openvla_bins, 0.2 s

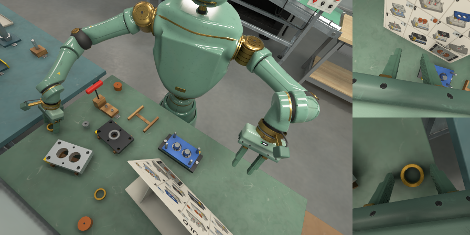R -572 37 816, -39 72 57, -75 -61 26, 66. L 197 144 527, -34 81 49, -88 -46 15, 37. Base. Camera 798, 14 -54 -83

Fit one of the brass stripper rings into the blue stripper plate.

128 128 128 128 128 128 79 128 128 128 128 128 128 86 128 128 128
